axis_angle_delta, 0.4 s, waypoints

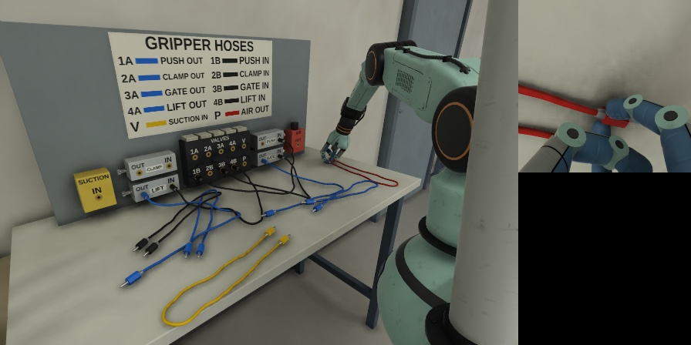R 569 -454 13, 34 -2 -94, 94 -8 34, 19, tips 0 28 102, 12 3 143, -12 3 143. Base. Camera -104 485 413, 72 -58 -37, -63 -78 -1

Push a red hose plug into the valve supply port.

position: -0.1 0.0 1.2; gripper: 0.4; thumb: 0.0 0.0 -0.2; index: -1.4 -0.2 -0.7; middle: 1.4 -0.1 -0.7
base: 0.0 0.0 0.0
